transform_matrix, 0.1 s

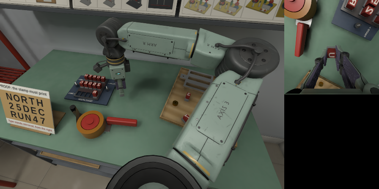R 603 190 909, 0 0 -100, 92 40 0, 21. Base. Head 12 49. Camera 232 16 1335, 64 14 -76, 21 -98 0
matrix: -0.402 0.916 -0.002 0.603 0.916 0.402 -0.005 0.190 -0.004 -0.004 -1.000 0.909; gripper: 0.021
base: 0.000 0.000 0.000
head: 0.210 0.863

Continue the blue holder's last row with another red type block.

matrix: -0.254 0.967 0.006 0.604 0.967 0.254 -0.003 0.259 -0.005 0.005 -1.000 0.907; gripper: 0.015
